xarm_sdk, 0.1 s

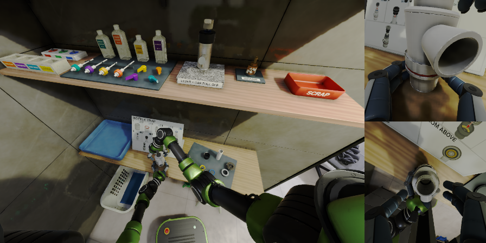R 531 115 138, 0 0 -100, 31 -95 0, 71, tips 0 -45 145, 12 44 147, -12 44 147. L 539 116 27, 97 -4 -22, -4 -100 1, 50, tips 0 33 144, 12 -34 146, -12 -35 146. Base. Camera 111 -7 934, 68 -7 -73, -11 -99 0
right.set_servo_cartesian([530.6, 115.1, 138.3, 179.8, 0.0, 17.9])
right.set_gripper_position(481)
right.move_thumb(0.0, -44.8, 145.0)
right.move_index(11.5, 43.8, 147.1)
right.move_middle(-11.5, 43.5, 146.6)
left.set_servo_cartesian([539.3, 115.7, 27.2, 178.6, -77.3, -0.7])
left.set_gripper_position(340)
left.move_thumb(0.0, 33.1, 144.3)
left.move_index(11.5, -33.9, 146.3)
left.move_middle(-11.5, -35.0, 146.2)
base.move(0.0, 0.0, 0.0)

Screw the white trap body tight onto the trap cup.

right.set_servo_cartesian([544.0, 117.1, 127.2, 179.8, -0.1, 18.2])
right.set_gripper_position(482)
right.move_thumb(0.0, -45.2, 144.7)
right.move_index(11.5, 43.9, 147.3)
right.move_middle(-11.5, 43.6, 146.6)
left.set_servo_cartesian([537.8, 116.2, 22.6, 179.8, -76.9, -1.8])
left.set_gripper_position(242)
left.move_thumb(0.0, 3.1, 134.8)
left.move_index(11.5, -8.1, 139.3)
left.move_middle(-11.5, -7.4, 138.9)
base.move(0.0, -0.1, 0.0)
